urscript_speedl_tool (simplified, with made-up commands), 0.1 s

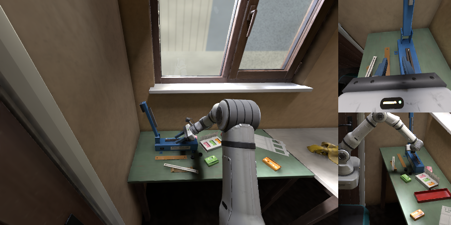R 53 550 567, -79 61 -2, -3 0 100, 40. Camera 688, 0 51 86, 100 0 0

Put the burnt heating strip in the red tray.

speedl(in_tool([-0.100, 0.146, -0.042, 0.00, 0.00, 0.00]), a=5)
rq_move(161)
